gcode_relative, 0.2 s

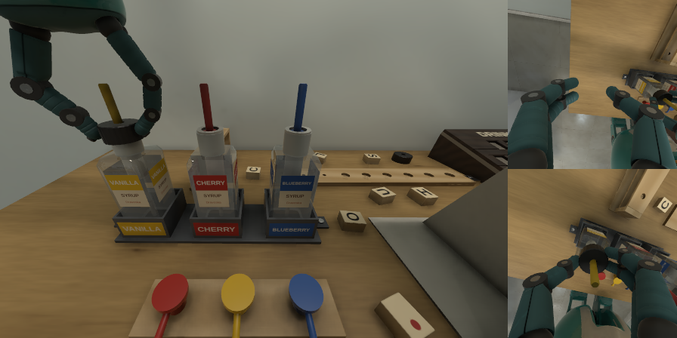R 390 160 164, 2 -4 -100, 38 -92 4, 33, tips 0 -25 145, 12 25 146, -12 25 146. L 440 368 258, 0 0 -100, 8 -100 0, 40, tips 0 29 145, 12 -28 147, -12 -28 146. Base. Head 0 30. Camera 191 0 217, 87 0 -50, 0 -100 0

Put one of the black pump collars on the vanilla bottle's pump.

T1 G91 G1 X0.0 Y0.0 Z0.0 A0.1 B0.1 C-0.6 S18.1
T1 M100 (thumb) 0.0 -16.4 6.3
T1 M100 (index) 0.0 11.3 3.9
T1 M100 (middle) 0.0 11.8 4.6
T2 G91 G1 X0.0 Y0.0 Z0.0 A0.0 B0.0 C0.0 S40.4
